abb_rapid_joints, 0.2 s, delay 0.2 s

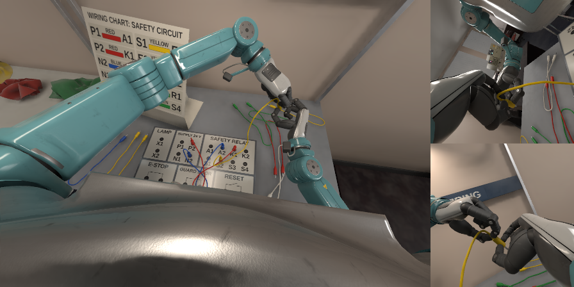R joints -8 29 -26 124 -58 -32 139, 458 -154 1044, 75 62 -24, 66 -65 37, 2, tips 19 34 107, 18 58 108, 7 45 63. L joints 75 -2 -70 55 118 -70 -103, 450 -155 1067, 8 -52 -85, 75 59 -29, 0, tips 18 -36 107, 20 -53 109, 6 -44 64. Torso joints 390. Base. Camera 104 9 1425, 44 6 -90, 14 -99 0
T_ROB_R: MoveAbsJ [-7.5,28.6,-26.3,124.3,-58.4,-31.5,138.8], vmax, fine, tool0;
T_ROB_R: g_MoveTo 2.2;
T_ROB_R: Set_thumb [18.6,34.0,106.7];
T_ROB_R: Set_index [18.3,57.8,107.9];
T_ROB_R: Set_middle [6.6,44.5,63.0];
T_ROB_L: MoveAbsJ [74.7,-1.6,-70.3,55.4,118.2,-70.3,-102.7], vmax, fine, tool0;
T_ROB_L: g_MoveTo 0.0;
T_ROB_L: Set_thumb [18.0,-35.7,106.6];
T_ROB_L: Set_index [19.9,-53.3,108.7];
T_ROB_L: Set_middle [6.4,-43.6,63.7];
Set_torso [390.2];
Set_base [0.0,0.0,0.0];

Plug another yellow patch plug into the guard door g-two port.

T_ROB_R: MoveAbsJ [-7.6,28.7,-26.3,124.4,-58.3,-31.6,138.8], vmax, fine, tool0;
T_ROB_R: g_MoveTo 9.3;
T_ROB_R: Set_thumb [18.9,28.1,107.6];
T_ROB_R: Set_index [17.3,63.9,108.1];
T_ROB_R: Set_middle [6.6,44.5,64.0];
T_ROB_L: g_MoveTo 0.3;
T_ROB_L: Set_thumb [19.0,-46.7,100.6];
T_ROB_L: Set_index [20.9,-42.6,102.2];
T_ROB_L: Set_middle [6.4,-44.6,62.7];
Set_base [0.1,0.1,0.0];
